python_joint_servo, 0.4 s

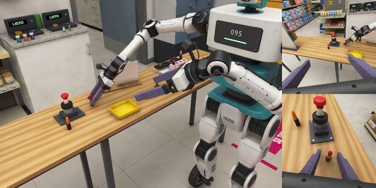R joints 46 74 -71 82 -135 32 53, 563 -569 838, 63 -22 -75, -32 -95 0, 55. L joints 64 23 -46 93 78 -63 165, 574 -57 1130, 32 -80 -50, -93 -37 0, 128. Torso joints 404. Base. Camera 1038 489 1531, -53 -68 -51, -77 64 -4
right.servo_j([0.802, 1.287, -1.244, 1.436, -2.351, 0.551, 0.919])
right.gripper.move(0.055)
left.servo_j([1.111, 0.395, -0.801, 1.617, 1.362, -1.099, 2.885])
left.gripper.move(0.128)
torso.move(0.404)
base.move(0.000, 0.000, 0.000)

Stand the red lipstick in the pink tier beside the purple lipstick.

right.gripper.move(0.014)
